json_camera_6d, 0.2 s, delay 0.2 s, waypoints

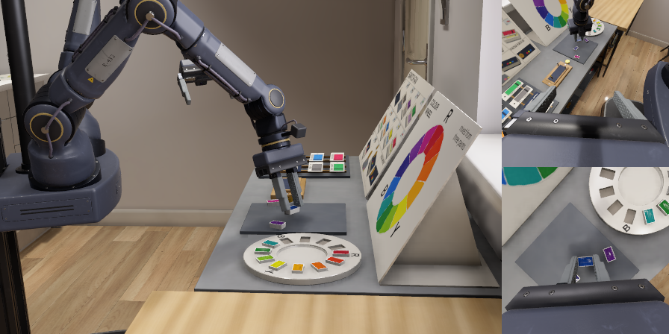R 87 78 1312, 26 97 -1, -75 20 -63, 29. L -108 -187 1624, 29 82 -50, -94 16 -29, 110. Camera 453, -4 -97 -25
{"right": {"position": [0.087, 0.078, 1.312], "rotation": [0.610, -0.167, -0.775, -0.749, 0.197, -0.632], "gripper": 0.029}, "left": {"position": [-0.108, -0.187, 1.624], "rotation": [0.156, -0.555, -0.817, -0.943, 0.161, -0.290], "gripper": 0.110}}

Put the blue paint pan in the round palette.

{"right": {"position": [0.087, 0.076, 1.281], "rotation": [0.786, -0.225, -0.576, -0.531, 0.232, -0.815], "gripper": 0.000}, "left": {"position": [-0.108, -0.187, 1.623], "rotation": [0.155, -0.555, -0.817, -0.943, 0.163, -0.290], "gripper": 0.110}}
